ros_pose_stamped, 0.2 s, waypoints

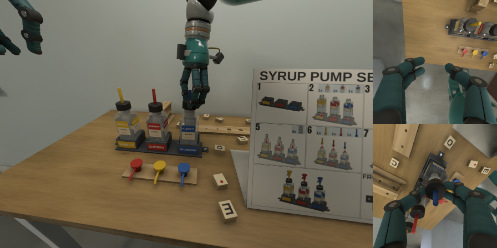R 542 42 177, -8 9 -99, -85 -53 2, 33, tips 0 -25 145, 12 25 147, -12 25 146. L 441 367 308, 0 0 -100, 8 -100 0, 40, tips 0 29 145, 12 -28 147, -12 -28 146. Base. Head 7 29. Camera 198 11 288, 87 11 -48, 12 -99 0
right_pose: {position: {x: 0.5424, y: 0.0424, z: 0.1769}, orientation: {x: -0.872, y: 0.486, z: 0.056, w: 0.020}}
right_gripper: {position: 0.0333}
right_thumb: {thumb_x: 0.0000, thumb_y: -0.0254, thumb_z: 0.1449}
right_index: {index_x: 0.0115, index_y: 0.0250, index_z: 0.1465}
right_middle: {middle_x: -0.0115, middle_y: 0.0249, middle_z: 0.1462}
left_pose: {position: {x: 0.4407, y: 0.3675, z: 0.3080}, orientation: {x: 0.999, y: 0.039, z: 0.001, w: 0.001}}
left_gripper: {position: 0.0400}
left_thumb: {thumb_x: 0.0000, thumb_y: 0.0291, thumb_z: 0.1454}
left_index: {index_x: 0.0115, index_y: -0.0280, index_z: 0.1467}
left_middle: {middle_x: -0.0115, middle_y: -0.0281, middle_z: 0.1465}
base: {forward: 0.0000, left: 0.0000, turn_left: 0.000}
head: {pan: 0.121, tilt: 0.498}

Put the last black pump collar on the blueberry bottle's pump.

right_pose: {position: {x: 0.5427, y: 0.0426, z: 0.1738}, orientation: {x: -0.873, y: 0.487, z: 0.016, w: -0.005}}
right_gripper: {position: 0.0184}
right_thumb: {thumb_x: 0.0000, thumb_y: -0.0054, thumb_z: 0.1370}
right_index: {index_x: 0.0115, index_y: 0.0090, index_z: 0.1422}
right_middle: {middle_x: -0.0115, middle_y: 0.0069, middle_z: 0.1402}
left_pose: {position: {x: 0.4406, y: 0.3675, z: 0.3080}, orientation: {x: 0.999, y: 0.039, z: 0.001, w: 0.001}}
left_gripper: {position: 0.0404}
left_thumb: {thumb_x: 0.0000, thumb_y: 0.0292, thumb_z: 0.1453}
left_index: {index_x: 0.0115, index_y: -0.0283, index_z: 0.1468}
left_middle: {middle_x: -0.0115, middle_y: -0.0287, middle_z: 0.1464}
base: {forward: 0.0001, left: 0.0001, turn_left: 0.000}
